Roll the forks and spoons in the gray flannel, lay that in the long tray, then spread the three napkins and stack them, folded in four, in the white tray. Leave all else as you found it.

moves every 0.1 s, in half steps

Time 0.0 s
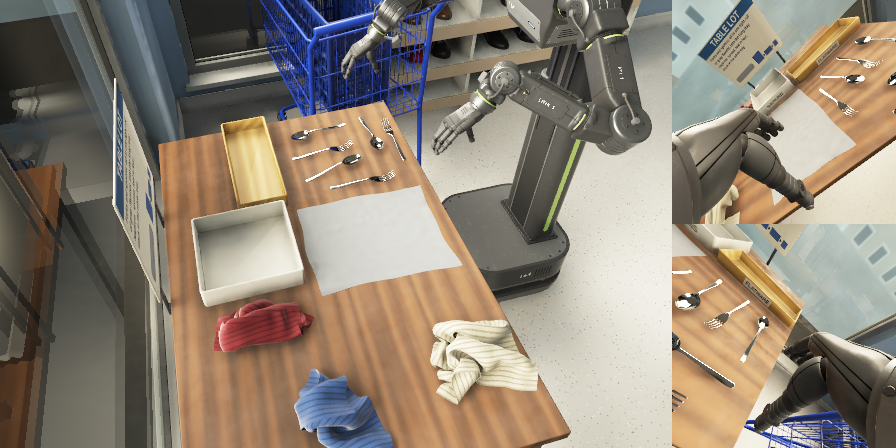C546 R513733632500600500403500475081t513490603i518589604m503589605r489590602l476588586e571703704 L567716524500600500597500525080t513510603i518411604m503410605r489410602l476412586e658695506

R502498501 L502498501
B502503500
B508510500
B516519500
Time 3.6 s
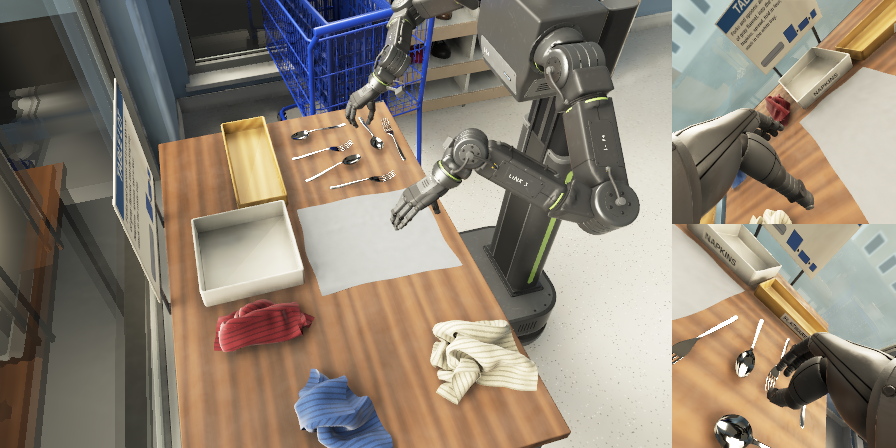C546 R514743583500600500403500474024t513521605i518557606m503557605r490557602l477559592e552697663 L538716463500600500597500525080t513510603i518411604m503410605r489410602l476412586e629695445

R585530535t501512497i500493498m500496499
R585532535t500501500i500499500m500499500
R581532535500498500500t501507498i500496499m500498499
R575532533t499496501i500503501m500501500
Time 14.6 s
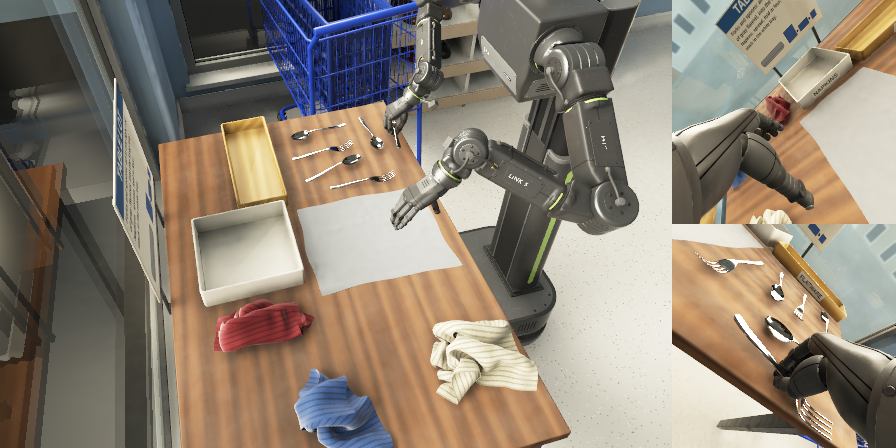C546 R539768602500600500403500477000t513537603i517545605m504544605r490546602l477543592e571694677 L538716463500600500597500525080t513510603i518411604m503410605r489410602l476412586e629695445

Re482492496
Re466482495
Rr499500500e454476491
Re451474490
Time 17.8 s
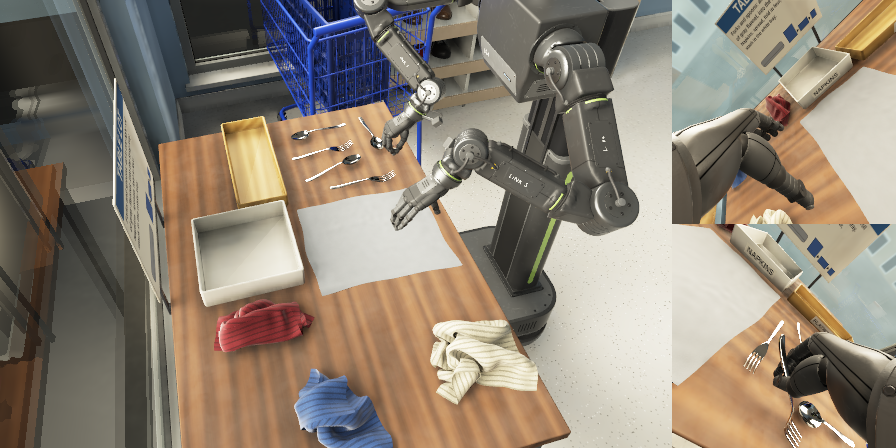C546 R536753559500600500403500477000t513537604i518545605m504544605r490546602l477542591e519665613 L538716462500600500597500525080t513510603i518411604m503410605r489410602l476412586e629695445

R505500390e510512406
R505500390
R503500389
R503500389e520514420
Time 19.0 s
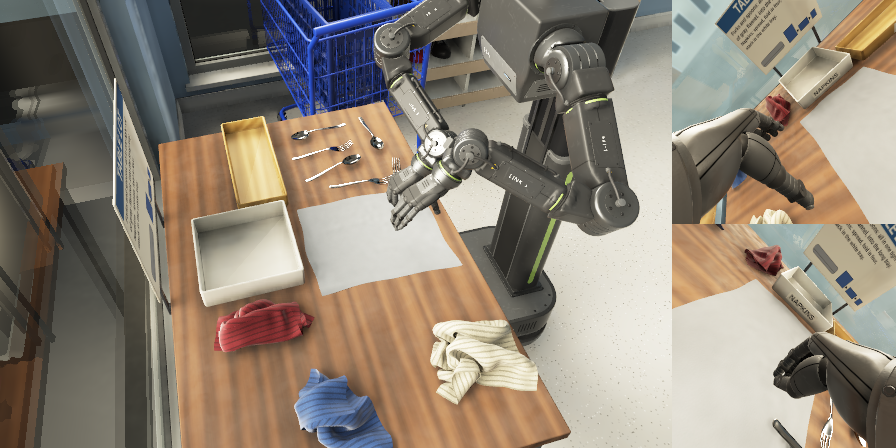C546 R536755507500600500403500475000t513537603i518545605m504544605r490546602l477544591e532680578 L538716462500600500597500525080t513510603i518411604m503410605r489410602l476412586e629695445

R499522460e530544480
R499522470e528542486
R499518478e522534490
R501512485e518528496
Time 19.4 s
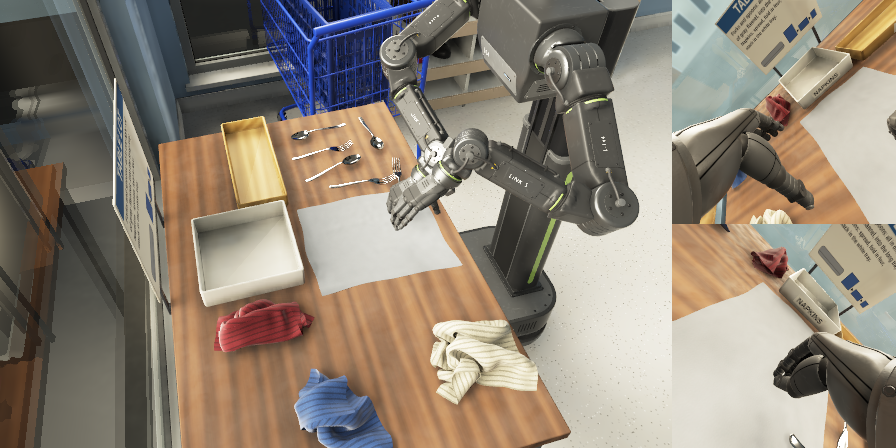C546 R536759501500600500403500475000t513537603i518545605m504544605r490546602l477544591e536687575 L538716462500600500597500525080t513510603i518411604m503410605r489410602l476412586e629695445

R500506494e511518497
R500502500500500500500
hold
R501500503
hold
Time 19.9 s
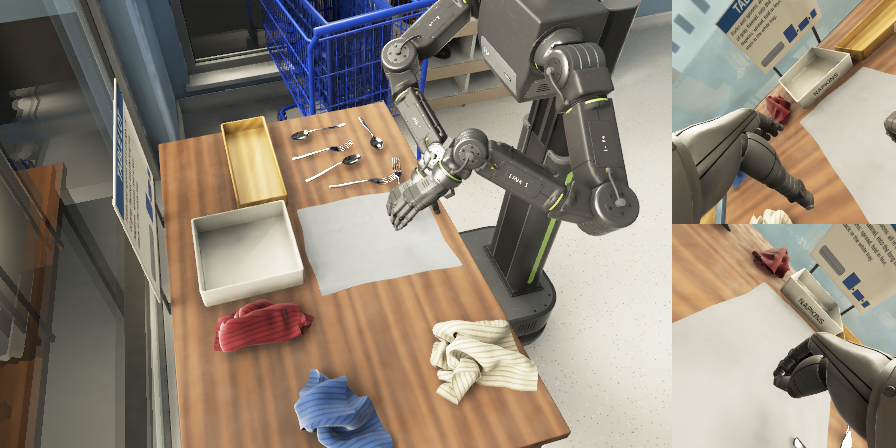C546 R536760500500600500403500475000t513537603i518545605m504544605r490546602l477544591e538689575 L538716462500600500597500525080t513510603i518411604m503410605r489410602l476412586e629695445

hold
Rt501503499i500498500
Rt500495501i500508502m500497498r500498499
Rt500479504i499523503m501489482r501489489l504495496
Rt499467503i497530501m501490467r502484472l508487483
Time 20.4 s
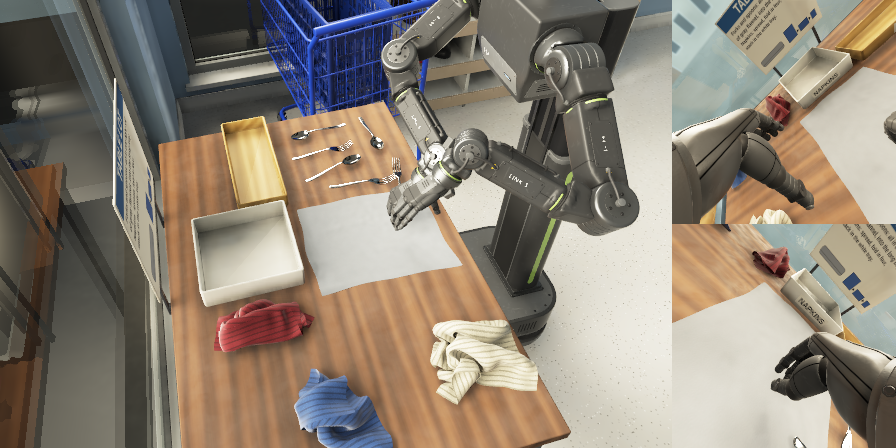C546 R536760500500600500403500475003t513531605i518554607m504539600r490542599l478543591e538689575 L538716462500600500597500525080t513510603i518411604m503410605r489410602l476412586e629695445

Rt500461500i495528499m501496464r502490465l507487468
Rt500472497i496523496m501502478r500500470l502496468
Rt500482496r500503482l499503478
Rt500492498m500502497r500502493l499503490
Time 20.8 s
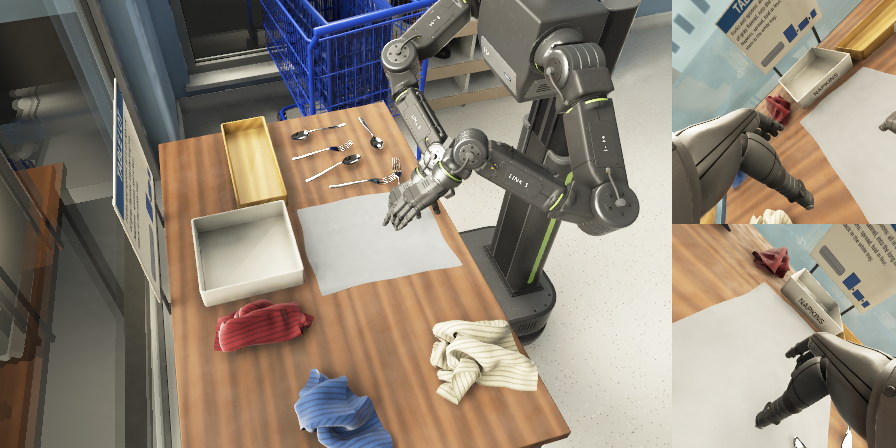C546 R536760500500600500403500475057t513492604i513587604m505535565r492534558l483533553e538689575 L538716462500600500597500525080t513510603i518411604m503410605r489410602l476412586e629695445

Rm500502498r500501497
R501498503t500504501i500498501r500500498l500500498
R502498507t500510499i499493501
R501496515500502500500t500512494i500489495l500500499e492494504
R503494530500504500500t500513488i500488490e483478507
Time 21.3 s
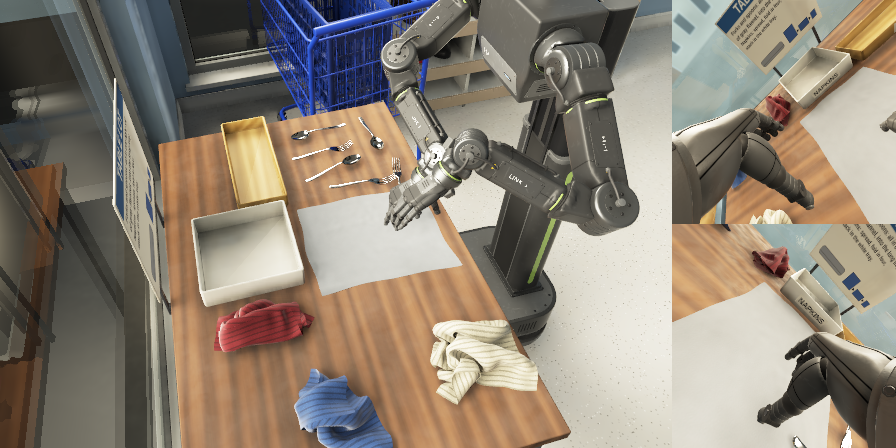C546 R536760501500600500403500475046t513500603i512580605m505537563r492534556l482533551e537689575 L538716462500600500597500525080t513510603i518411604m503410605r489410602l476412586e629695445

R502492545500506500500t500511488i500489487e474460508
R505492561500510500500t501512492i501490491e469446511
R506492571500512500500t501511496i501490496e469440511
R505490580500514500500t501509499i501490499e470438513
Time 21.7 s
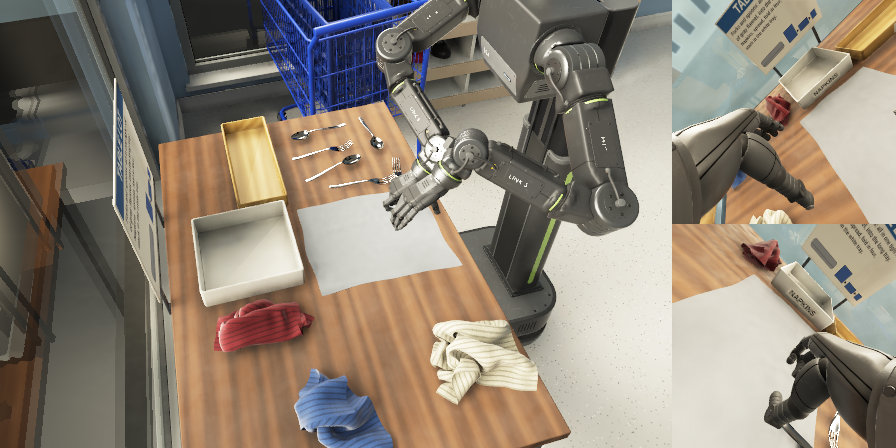C546 R536759509500600499402499480024t514514591i514566592m505537563r492534556l482533550e532682577 L538716462500600500597500525080t513510603i518411604m503410605r489410602l476412586e629695445

R505488582500514500500t501508500i501492500e472436516
R505488582503514499500t500501499i500498499m500500499r500500499l500500499e477442513
R505490582503512499500t499495500i500499500r499500500l500500499e481448513
R507492580503512499500t499499500i500496500l500499500e483450513
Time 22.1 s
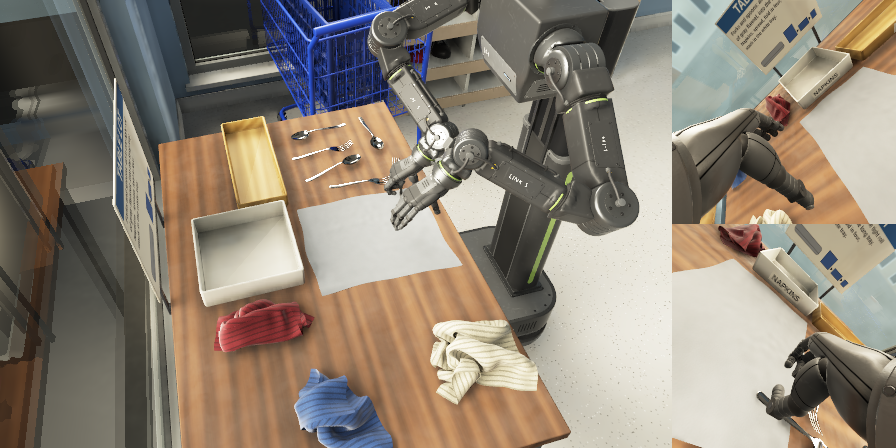C546 R537757522499600499401499487017t514518590i514559591m505537562r492534555l482533550e528672580 L538716462500600500597500525080t513510603i518411604m503410605r489410602l476412586e629695445

R506492578503512499500t500502500l500500501e484454516
R506498571503512499500t501504500m500500501e489470513
R504504565t501505500i500499500r501500500e491480514
R505512554500506500500t500501499i500498499l500500499
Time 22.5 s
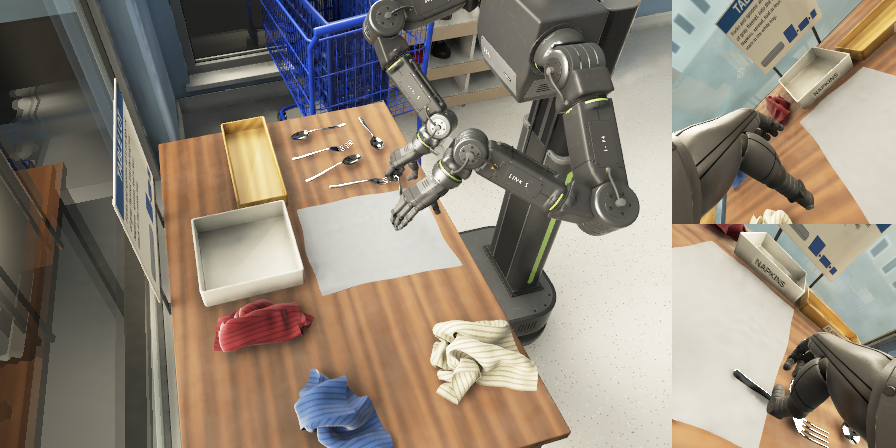C546 R538756534500600500400500493013t514521591i514555592m505537562r491534556l482533551e526666583 L538716462500600500597500525080t513510603i518411604m503410605r489410602l476412586e629695445

R504520546t500499500i500501500
R503522535t500499500i500499500
R503522528t500502499i500497499m500500499r500500499
R503518522t501504499i501496499m500500497r500500497l501500498
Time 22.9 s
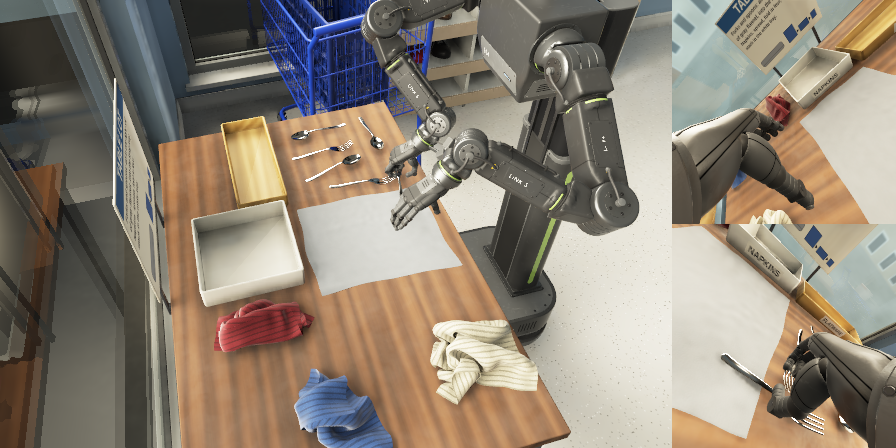C546 R538760540500600499400500495011t514521590i515554591m505537563r492534555l482533550e525668586 L538716462500600500597500525080t513510603i518411604m503410605r489410602l476412586e629695445

R501514517t500501500i500501500m499500500r499500500l501500501
R501508511t500501501m500500501r500500501
hold
hold
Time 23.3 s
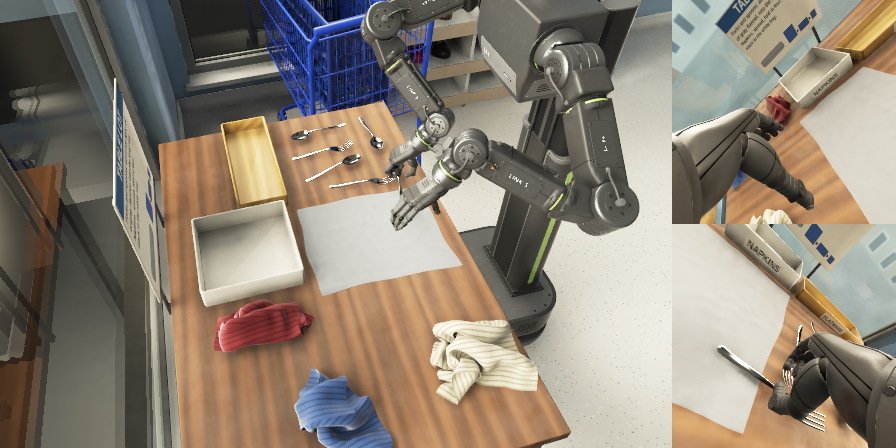C546 R538762542500600500400500495009t514524591i515555591m505537562r492534555l483533550e525669587 L538716462500600500597500525080t513510603i518411604m503410605r489410602l476412586e629695445

hold
R501502503
R501508503
R501516503
R501522503e502524507
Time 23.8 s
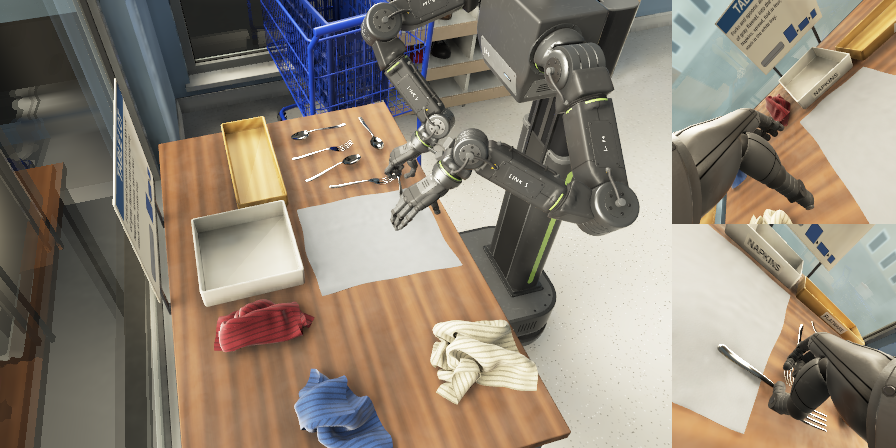C546 R538763542500600500400500495009t514524591i515555591m505537562r492534556l483533550e525670587 L538716462500600500597500525080t513510603i518411604m503410605r489410602l476412586e629695445

R501528504e503532509
R501528504e504538512
R501528504e506534508
R501522504e503526509
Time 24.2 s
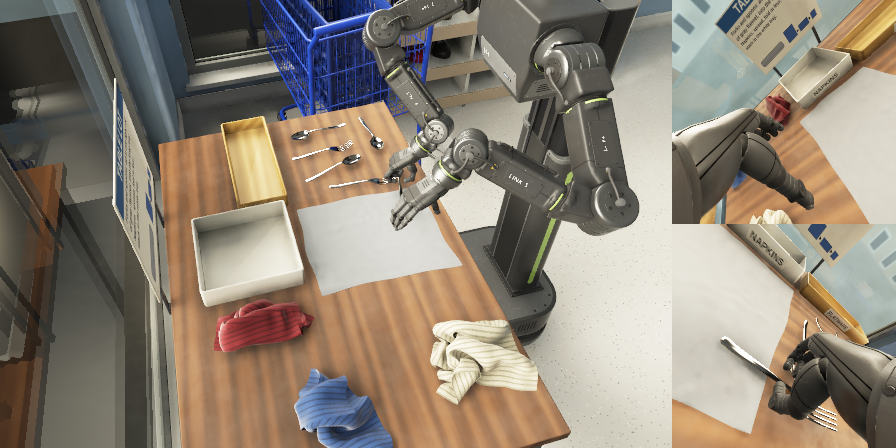C546 R538768543500600500400500495009t514524591i515555591m505537562r492534556l483533550e526676588 L538716462500600500597500525080t513510603i518411604m503410605r489410602l476412586e629695445

R501518503500500500500
R503516503
R501512503
R501508503
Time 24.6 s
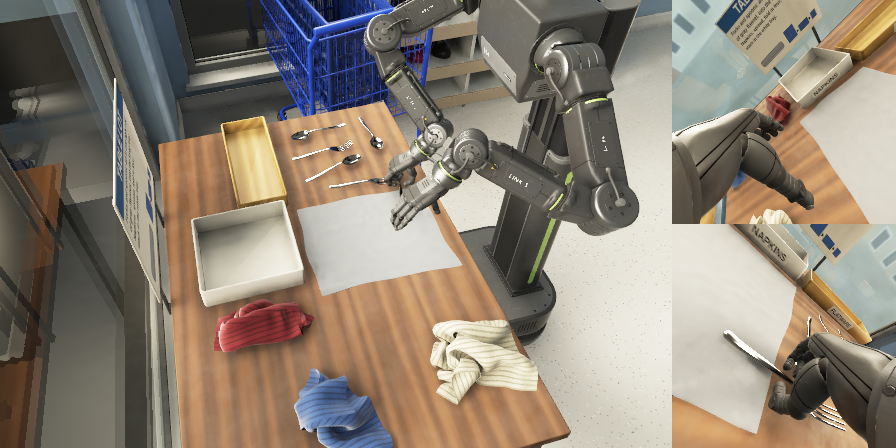C546 R538771543500600500400500495009t514524591i515555591m505537562r492534556l483533550e526678589 L538716462500600500597500525080t513510603i518411604m503410605r489410602l476412586e629695445

R501504503
hold
hold
R501502503
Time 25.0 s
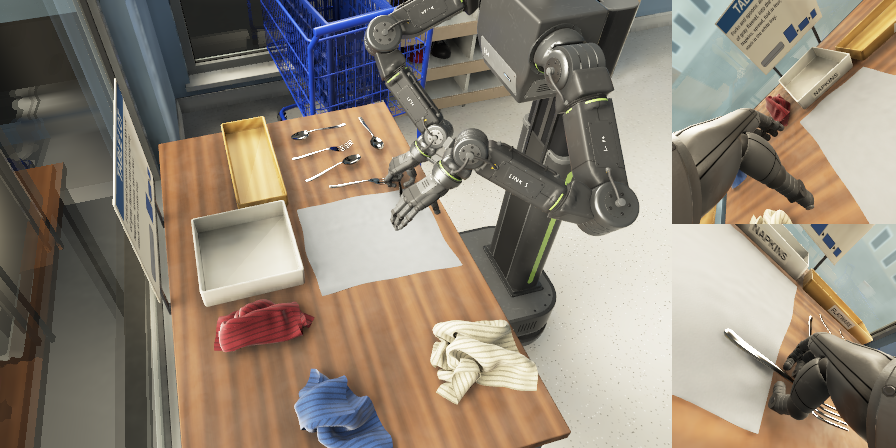C546 R538771543500600500400500495009t514524591i515555591m505537562r492534555l483533550e526679589 L538716462500600500597500525080t513510603i518411604m503410605r489410602l476412586e629695445

Rr499500500
R501504503
hold
hold
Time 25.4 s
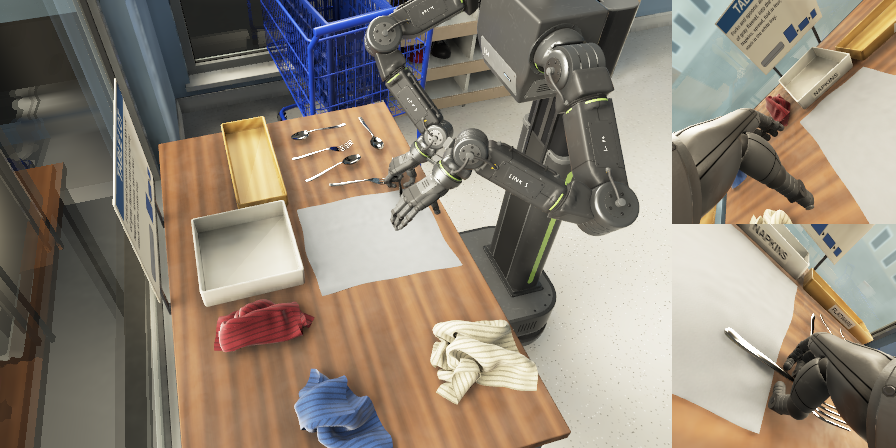C546 R538772543500600500400500495010t514524591i515555591m505537562r491534555l482533550e526679589 L538716462500600500597500525080t513510603i518411604m503410605r489410602l476412586e629695445

hold
Rt500505500i500496501
hold
Ri500496501
R501502503i500495500
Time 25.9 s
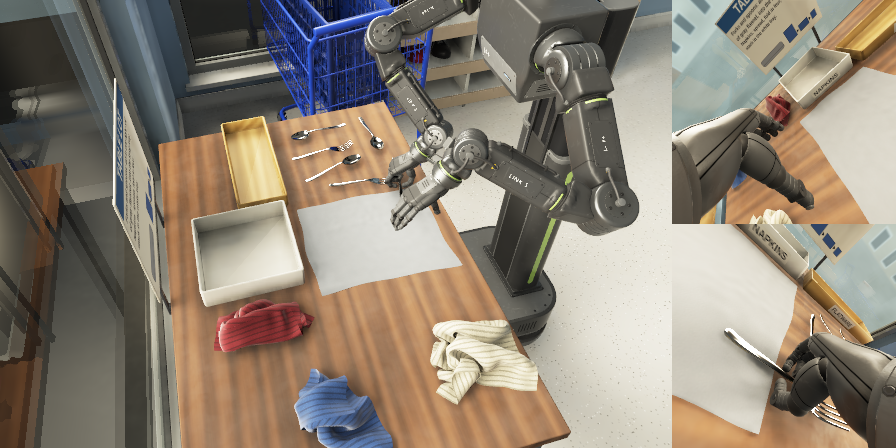C546 R538772543500600500400500495003t514528591i515552592m505537562r491534555l482533550e526679589 L538716462500600500597500525080t513510603i518411604m503410605r489410602l476412586e629695445

Ri500495500
Rt500501500i500495500
Rt500502500i500496501
Rt500499500i500500501
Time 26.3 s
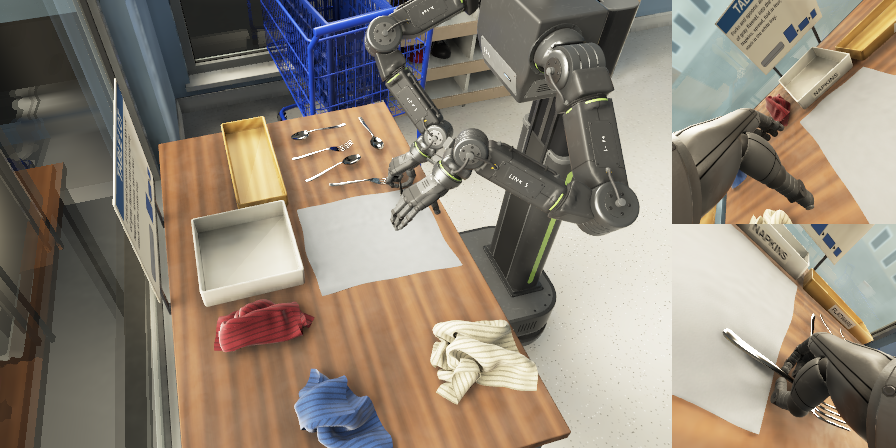C546 R538772543500600500400500495000t514529591i516547591m505537562r491534556l482533550e526679589 L538716462500600500597500525080t513510603i518411604m503410605r489410602l476412586e629695445

Rt500502499i500499499m500500499r500500499l500500499
Rt501503498i501497498m500500497r500500497l500500498
R502500501
R502498501t501504499m500500497l501500498
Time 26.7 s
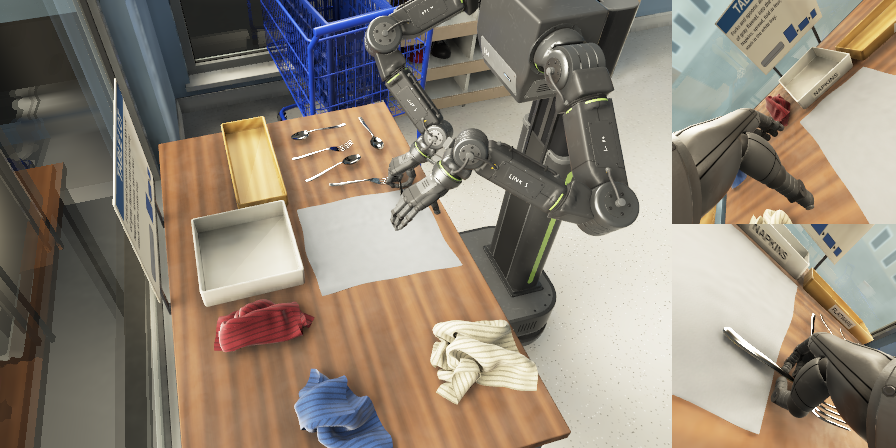C546 R538772543500600500400500495000t515530589i516545590m506537560r491533553l482533549e526679589 L538716462500600500597500525080t513510603i518411604m503410605r489410602l476412586e629695445

R502494501t500503499i500497499m500500497r500500498l501500498
R501492503r500500498
R501490503t500502500i500498500m500500497r500500498l500500498
R501486503r500500498l500500498
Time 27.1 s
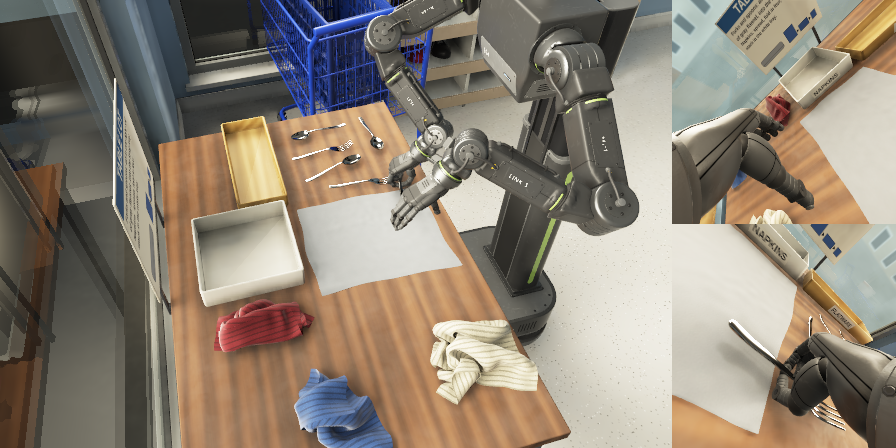C546 R538771543500600500400500495000t515533589i516543590m506537557r491533551l482533547e526679589 L538716462500600500597500525080t513510603i518411604m503410605r489410602l476412586e629695445

R501482503i500498500m500500498
R501480503t500503499i500497499m500500498r500501498l500501498e495478496
R501480503e496476492
R502478501e497474491
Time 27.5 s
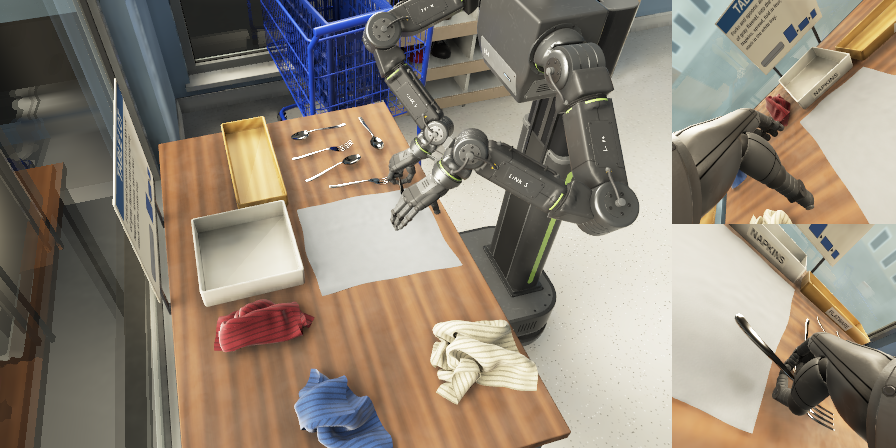C546 R538768543500600500400500495000t515533590i516542591m506537554r492534549l482534544e526676589 L538716462500600500597500525080t513510603i518411604m503410605r489410602l476412586e629695445

R501478503t500503499r500501499l500501499e498480493
R499480502e497480495
R501486503i501497499r500501499e497482495
Rt501503499r500501500e499490496
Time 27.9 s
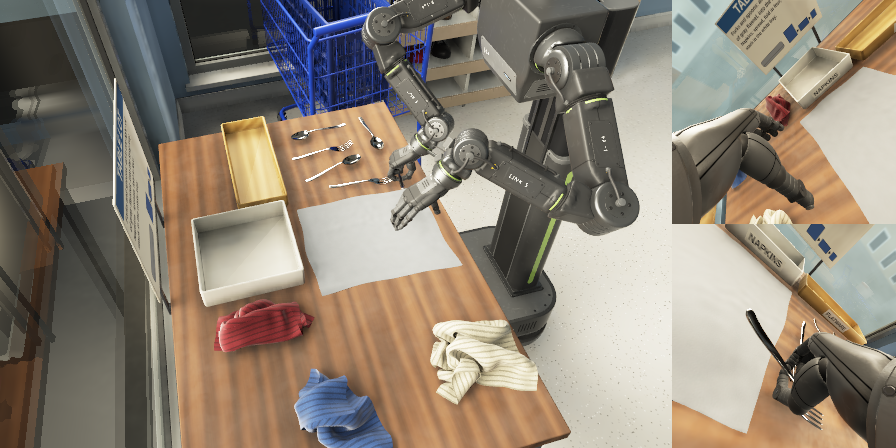C546 R538765543500600500400500495000t514533590i516542591m506537554r492535548l481535543e525673588 L538716462500600500597500525080t513510603i518411604m503410605r489410602l476412586e629695445

hold
Rt500504498
Rt500504498i500496498
hold
R501498503
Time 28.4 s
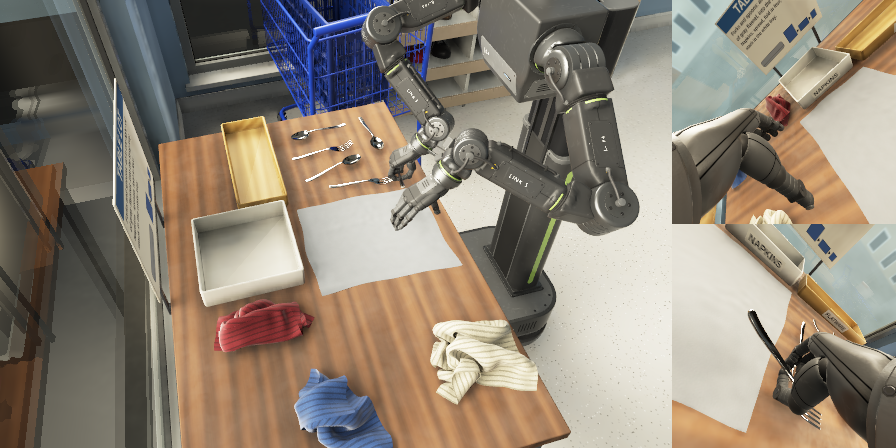C546 R538765543500600500400500495000t514533590i516542591m506537554r492536548l481535543e525672587 L538716462500600500597500525080t513510603i518411604m503410605r489410602l476412586e629695445

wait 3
R501498503
hold
hold
R499500502
R500502500
R501506498
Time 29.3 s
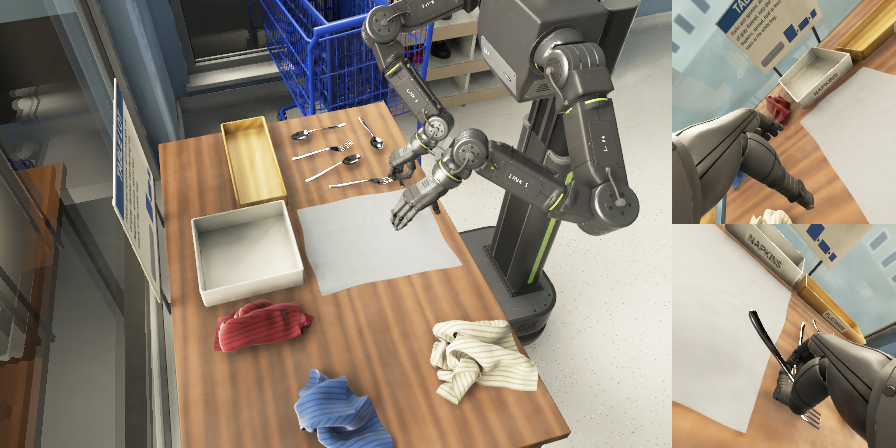C546 R538765543500600500400500495000t514533590i516542591m506537554r492536548l481535543e525672587 L538716462500600500597500525080t513510603i518411604m503410605r489410602l476412586e629695445

R504510495
R503514492e505518497
R504516489e508524496
R504514482e508522494
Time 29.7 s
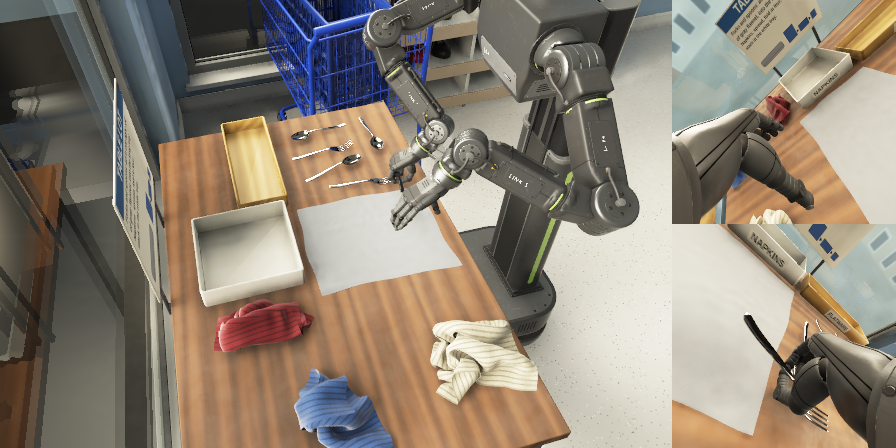C546 R538767541500600500400500495000t514533590i516542591m506537554r492536548l481535543e526675587 L538716462500600500597500525080t513510603i518411604m503410605r489410602l476412586e629695445

R506510477
R507506466
R509502461
R509500454
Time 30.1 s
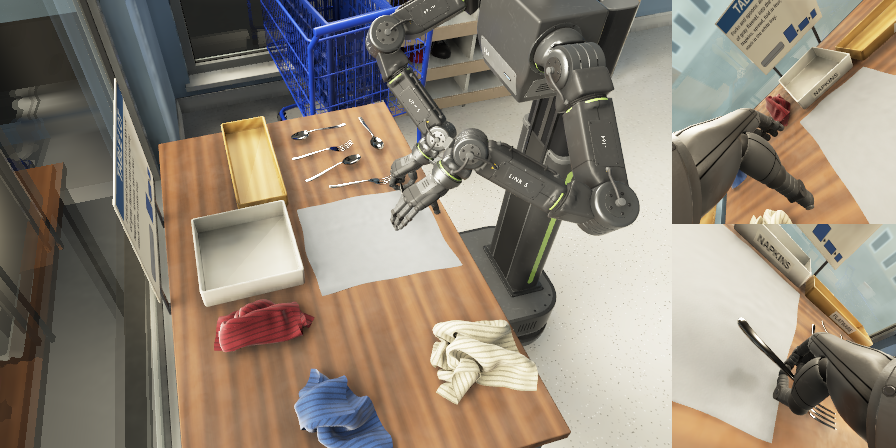C546 R539769536500600500400500495000t514533590i516542591m506537554r492536548l481535543e528677584 L538716462500600500597500525080t513510603i518411604m503410605r489410602l476412586e629695445

R508498452
R508498450
R506498451
R502496450
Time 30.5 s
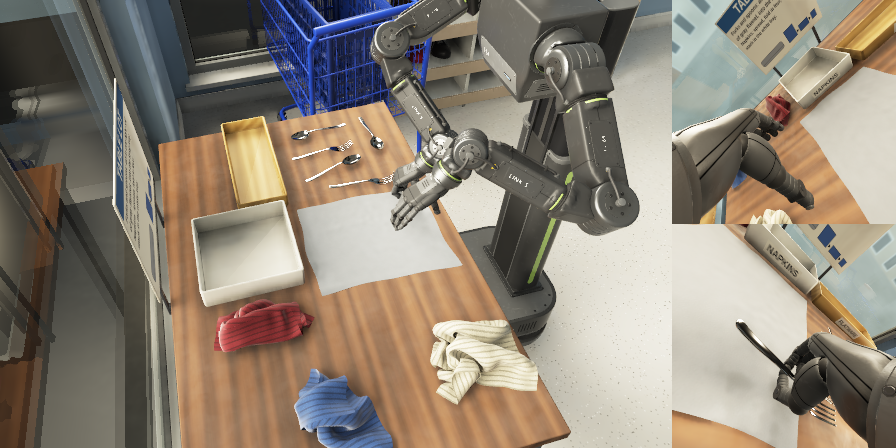C546 R540769528500600500400500495000t514533590i516542591m506537554r492536548l481535543e531679579 L538716462500600500597500525080t513510603i518411604m503410605r489410602l476412586e629695445

R497498453e516518482
R493498451498496499500e513524492
R490498453e514530496
R489498452499494502500e516532497
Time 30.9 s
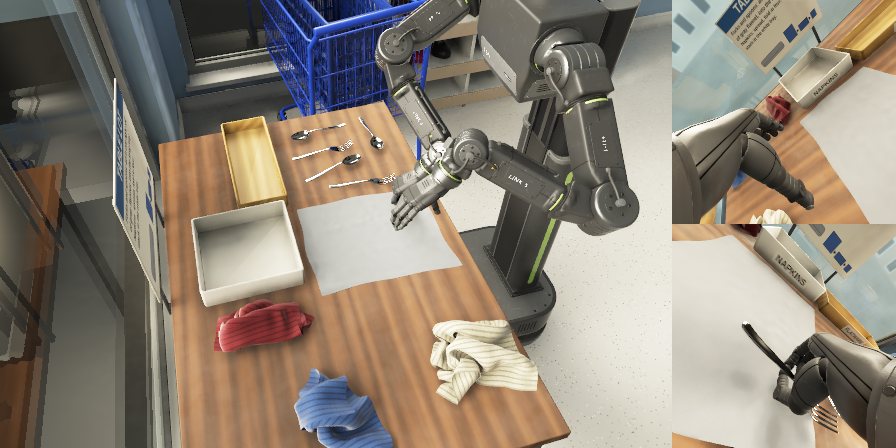C546 R539768519500600500400500494000t514533590i516542591m506537554r492536548l481535543e533683577 L538716462500600500597500525080t513510603i518411604m503410605r489410602l476412586e629695445

R488498454499494502500e519532494
R488498454499492502500e519532494
R488498454e521532492
R490498454497492501500e521532492
